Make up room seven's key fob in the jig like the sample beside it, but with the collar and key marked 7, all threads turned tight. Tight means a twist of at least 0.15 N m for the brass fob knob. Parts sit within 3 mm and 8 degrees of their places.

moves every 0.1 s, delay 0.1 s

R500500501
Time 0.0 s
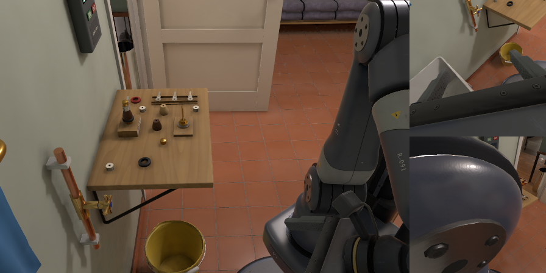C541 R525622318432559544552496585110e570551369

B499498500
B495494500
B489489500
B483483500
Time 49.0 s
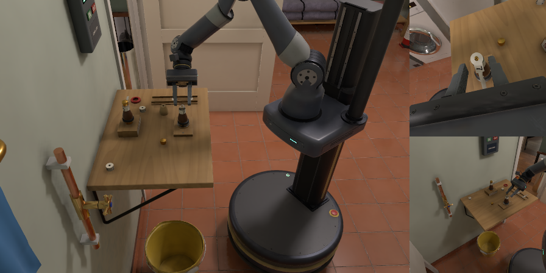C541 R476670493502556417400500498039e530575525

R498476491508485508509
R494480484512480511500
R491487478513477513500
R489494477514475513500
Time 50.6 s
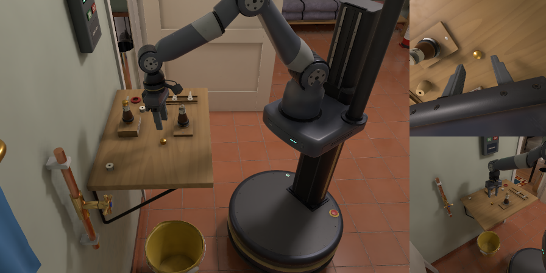C541 R460674467506600494484495401048e529575490

R499517501504494504500
R500512501502497502500
R501507501
R501503501
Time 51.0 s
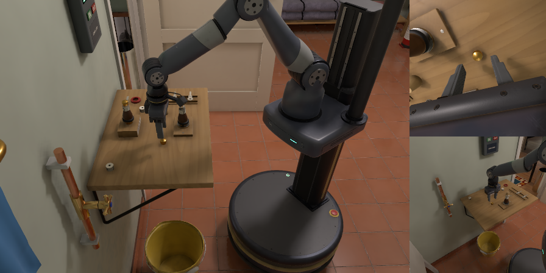C541 R460682467500600500495500400048e528577488

hold
hold
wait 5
R501505501
R501512501
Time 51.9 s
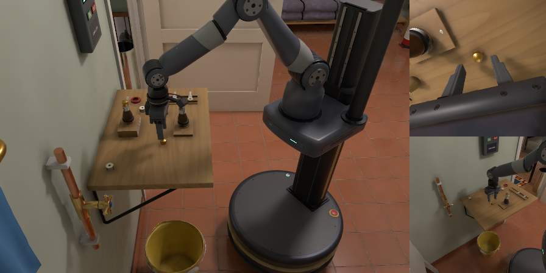C541 R460683468500600500495500400048e528577488

R501518501
R501521501
R501516501
R501509501
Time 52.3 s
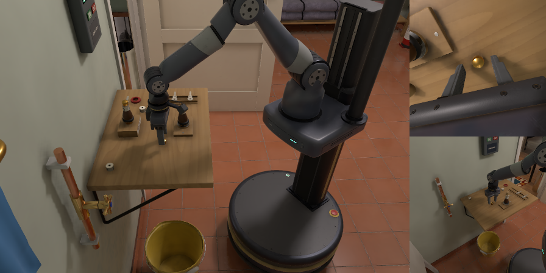C541 R460690468500600500495500400048e525580487

R501504501
hold
R500499500
R500499500499501500460
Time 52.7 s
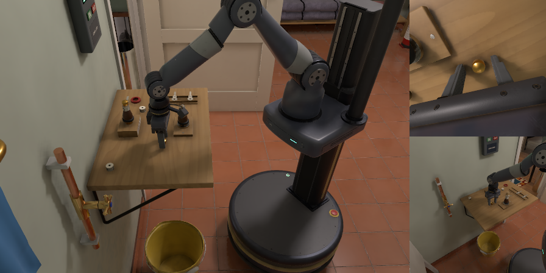C541 R460693468500600500495500400048e524581487

R501499500500501500460
R501499501500500500460
R501499500500499500465
R501499500500500500500
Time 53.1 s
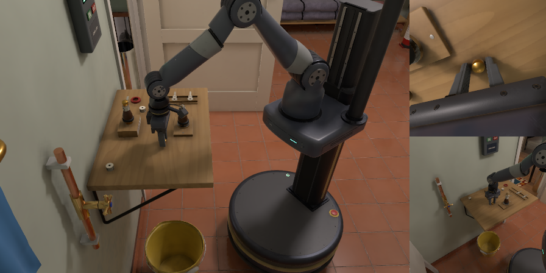C541 R460693468500600500494500400026e524581487

R501499500
hold
hold
R500493501
R501487500500498500500
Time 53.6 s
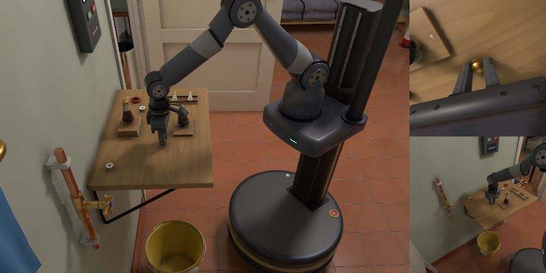C541 R460693468500600500494500400022e524581487

R501480500500492500500
R502476501500484500500
R503475503500477500500
R504476505500473500500
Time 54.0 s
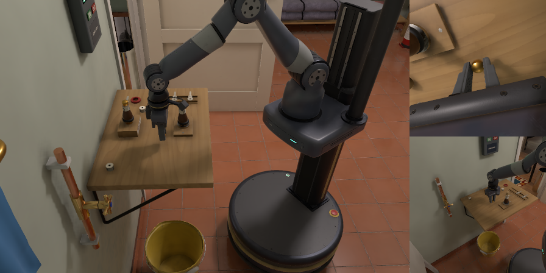C541 R460685468500600500507500400022e527578488

R505478506500471499500
R505481506500470499500
R506483507500471500500
R508484509500471500500
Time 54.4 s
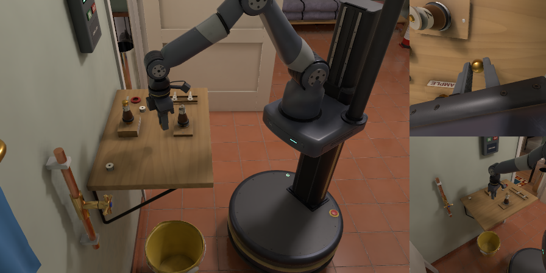C541 R462676470501600500548500412022e531573490

R509486511500470500500
R509488512500470500500
R510489512500470500500
R511491512500471500500
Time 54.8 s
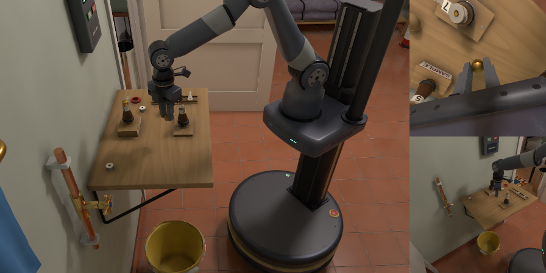C541 R465670474500600500581500442022e536569493

R512492513500472500500
R512493514500472500500
R512494514500474500500
R511495513500477499500
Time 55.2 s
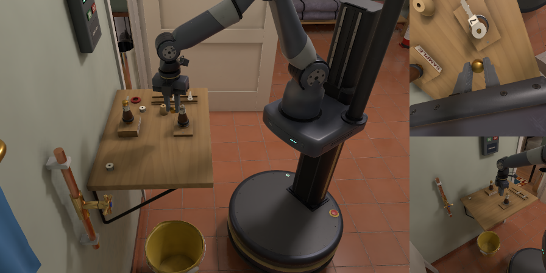C541 R470667480500600500598500482022e542565496

R510495513500481499500
R510495512500484500500
R509495510500487500500
R508497509500490500500
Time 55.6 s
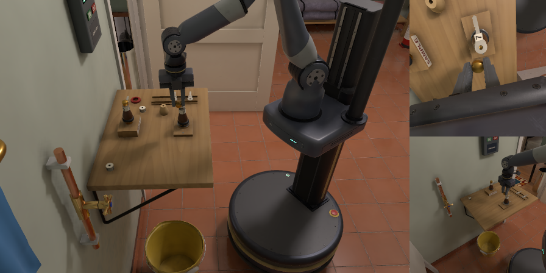C541 R474665485500600500599500512022e546562498

R506498507500494500500
R504499505500497500500
hold
hold
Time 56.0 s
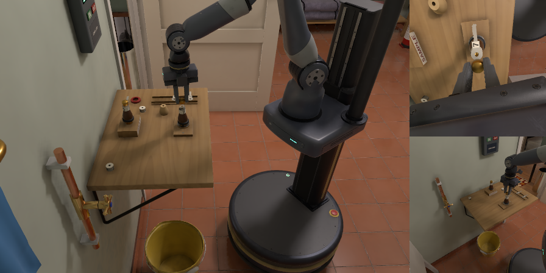C541 R477664488500600500597500523022e548561500

R501499500
hold
R501500501
R499503504
R498506506
R498507505
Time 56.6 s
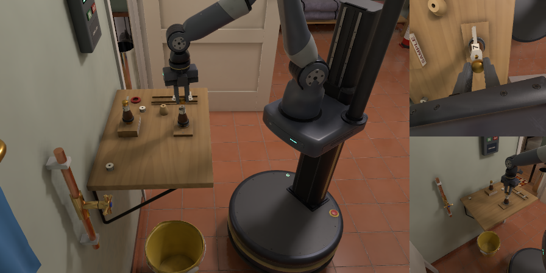C541 R477665489501600500597499523022e548561500

R500506503
R501503501
hold
hold
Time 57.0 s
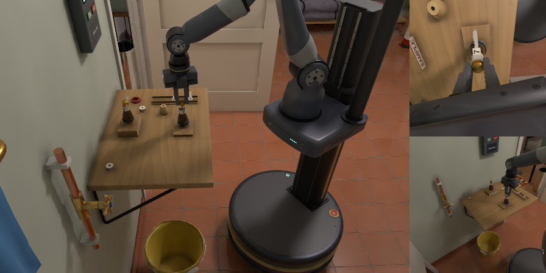C541 R476667490501600500597499523022e546562500

R500500500
R500503500
R500504500
R500505500
R501505500
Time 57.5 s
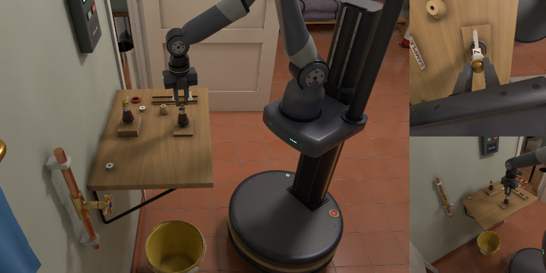C541 R476668490501600500597499523022e546562500

R501505501
R501499500
hold
hold
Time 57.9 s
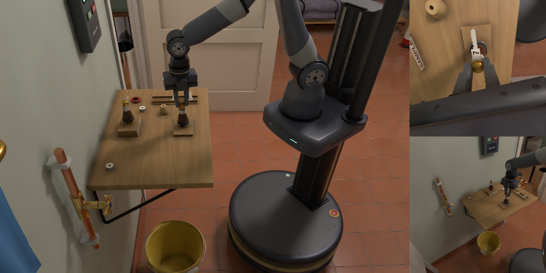C541 R476669490500600500597500523022e545562500

hold
hold
hold
R501499501500523500500
R501500501500546500500
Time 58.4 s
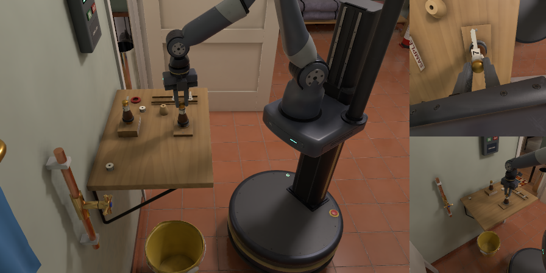C541 R476669490500600500598500518022e545562500

R501500501500553500500
R501500500500554500500
R501500500500555500500
R500500500500555500500
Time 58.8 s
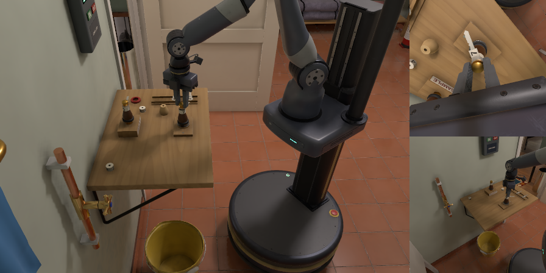C541 R476669490500600500581500442022e545562500

R500500500500554500500
R500500500500555500500
R500500500500555500500
R500500500500554500500
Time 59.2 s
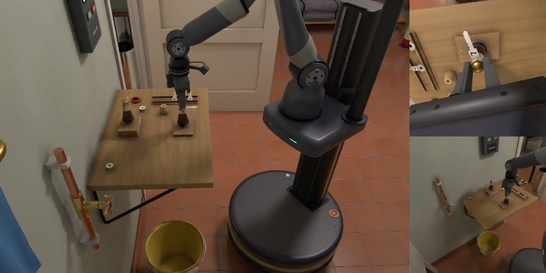C541 R476670490501600500511500401022e545562500

R500500501500554501500
R500500501501555501500
R501500500501555500500
R501500500500554500500
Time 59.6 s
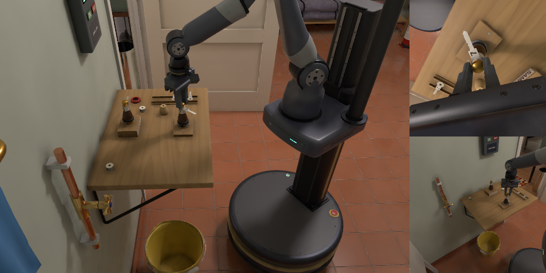C541 R476670490501600501435501424022e545562500

R501500500500555501500
R500500501500555501500
R500500501500554500500
R500500500500554500500
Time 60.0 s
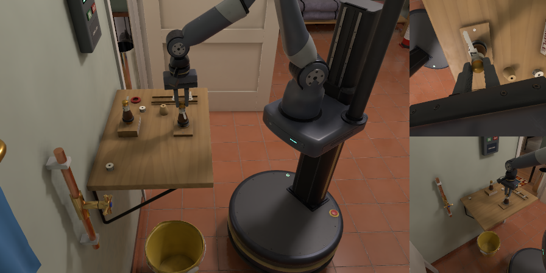C541 R476670490501600500400501497022e545562500

R500500500501554501500
R500500500501555501500
R500500501501555501500
R500500501501551501500
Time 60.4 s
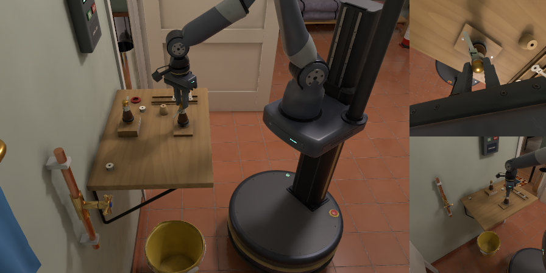C541 R476670490501600500430501571022e545562500

R500500501501532501500
R500500501500512500500
hold
hold
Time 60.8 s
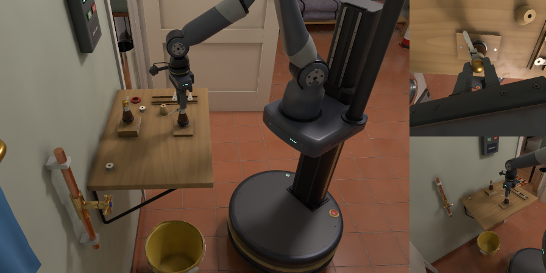C541 R476670490501600499463501593022e545563500

R500500501501498501510
R500500501501494501500
R500500501500476501500
R501499500500456500500
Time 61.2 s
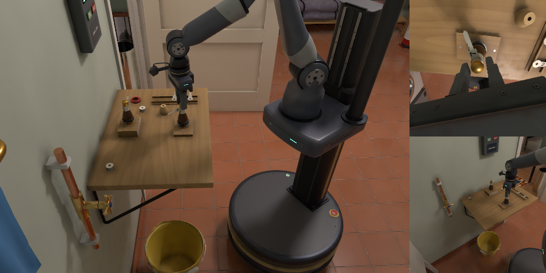C541 R476670490500600500455500589032e545562500

R501499500499447500500
R500500500499446501500
R500500500499446501500
R501499500499445500500
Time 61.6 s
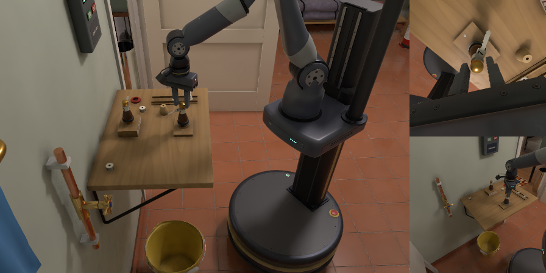C541 R476670490500600499405500531032e545562500

R501499500499446500500
R501500500499446501500
R501500500499446501500
R500499501499445500500
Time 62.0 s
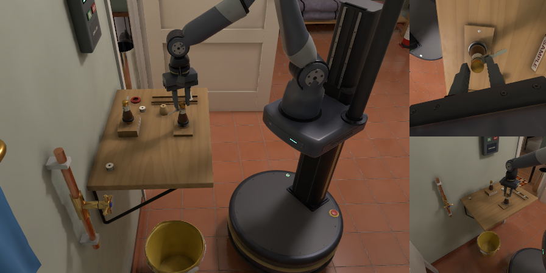C541 R476670490500600498413499451032e545562500

R500499501499446500500
R501500500499446500500
R501500500499446501500
R501500500499445501500
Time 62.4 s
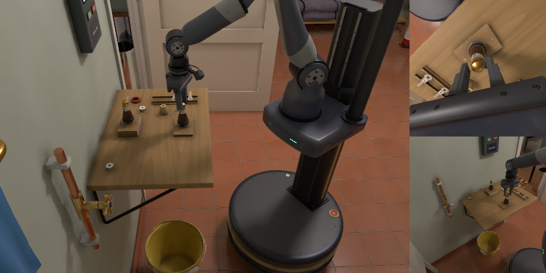C541 R476670490502600498477498403032e545563501

R501499500499446501500
R500499500500446500500
R500499501500445500500
R501500501499446501500
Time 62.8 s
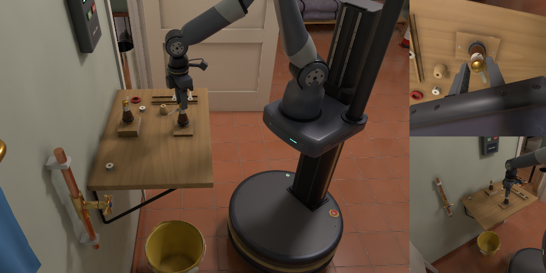C541 R476670490503600499556497417032e544563500

R501500501499446501500
R500499500499446500500
R500499500499446500500
R501500500499445501500
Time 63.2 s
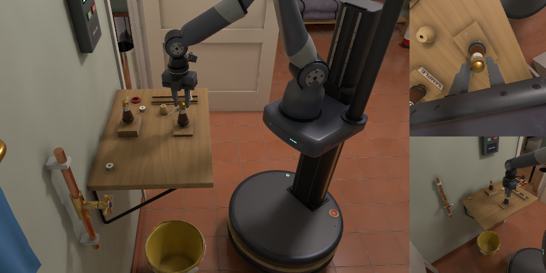C541 R476670490503600499599497483032e544563500

R501500501499445501500
R500499501499445501500
R500499500499446500500
R500500500500446500500
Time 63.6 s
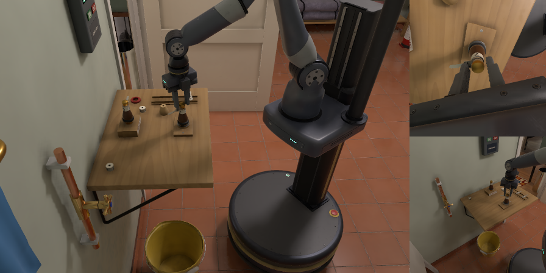C541 R476670490502600500579498562032e545563500

R500500500499445501500
R501500501499449501481
R501499501500470500500
R501499500500491500500
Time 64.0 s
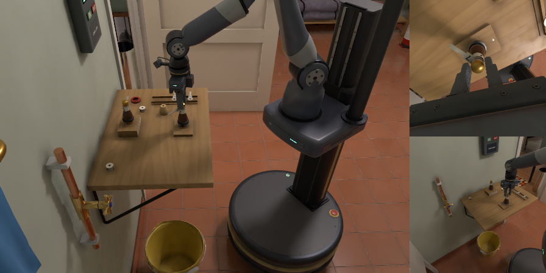C541 R476670490501600501515499599023e545563500

R500500500500500500500
R500500500500506500500
R501500500500525500500
R501500500500544500500
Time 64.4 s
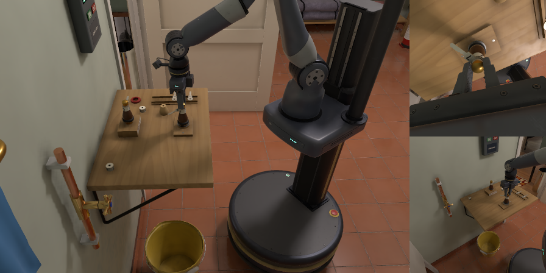C541 R476670490501600501521499598022e545563500

R501500501500552500500
R500500500501554500500
R501500500501555500500
R501500500501555499500
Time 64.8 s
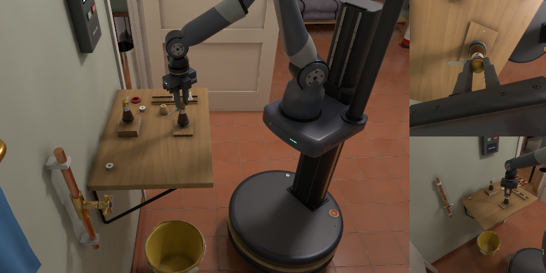C541 R476670490502600500584498554022e545563500

R501500500501554499500
R501500500501554499500
R501500500501554500500
R501500500501554499500
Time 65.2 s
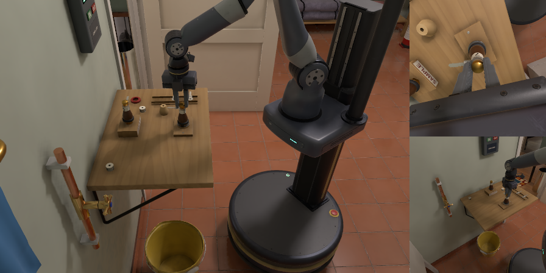C541 R476670490502600500597498476022e544563500

R501500500500555499500
R500500500500555499500
R500500500501554499500
R500500500501555500500
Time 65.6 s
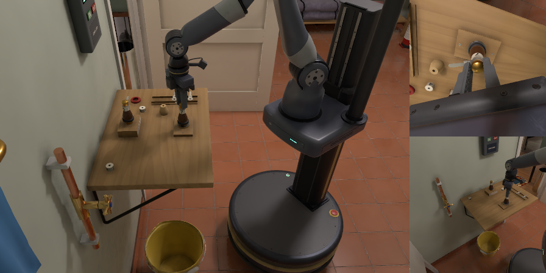C541 R476670490503600498548497412022e544563500

R501500500501554500500
R500500500501554500500
R500500501501555500500
R500500501501555500500
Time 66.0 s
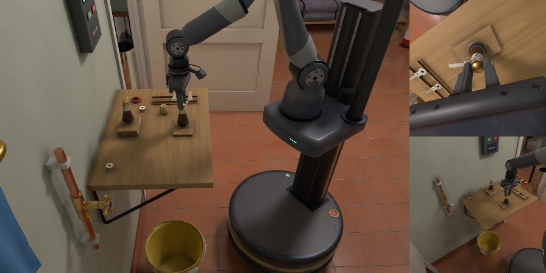C541 R476670490501600498469499405022e545563500

R501500501501554499500
R501500501501554499500
R501500501501554499500
R501500501501555499500
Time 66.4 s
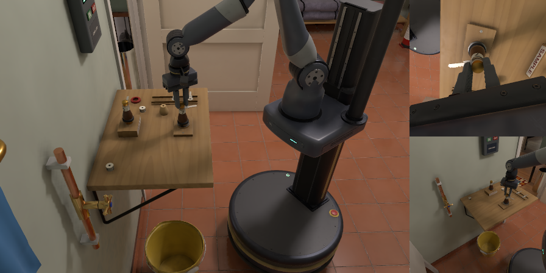C541 R476670490500600498409499458022e545562500

R501500501501555499500
R501500501501555499500
R501500500501554499500
R501500500501554499500
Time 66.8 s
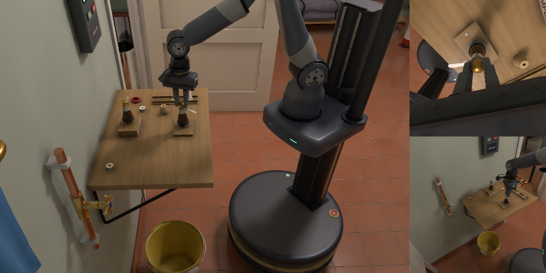C541 R476670490500600499408500539022e545562500

R502500500501554499500
R502500500500551499500
R501500500500532500500
hold
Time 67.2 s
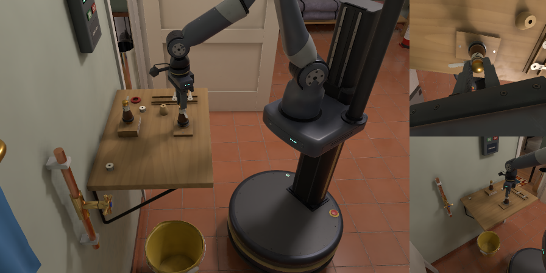C541 R476670490500600500459500591022e545562500

hold
hold
R500500500499499500510
R500500500499495500500
R501500500500476499500
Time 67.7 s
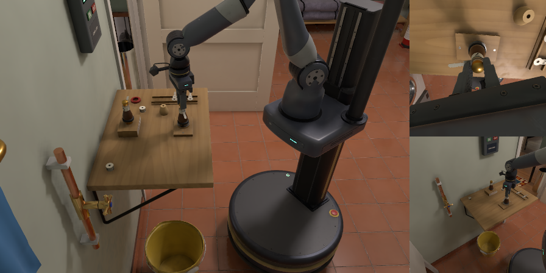C541 R476670490500600501462500593023e545562500

R501499501500456499500
R500499501499448500500
R500500501499446500500
R501500500500445500500
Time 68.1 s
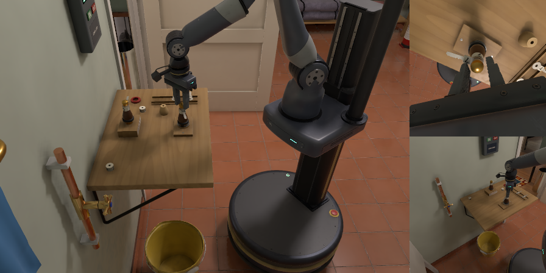C541 R476670490501600500419500559032e545563500

R501500500500445500500
R501499500500445499500
R500499501500445499500
R500500500500446500500
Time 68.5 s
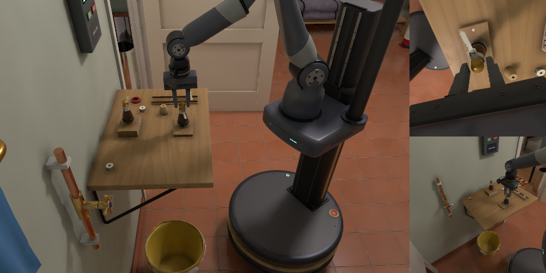C541 R476670490501600501402501480032e545563500

R501500500500446500500
R501499500500446499500
R500499501500445499500
R500500501500445500500
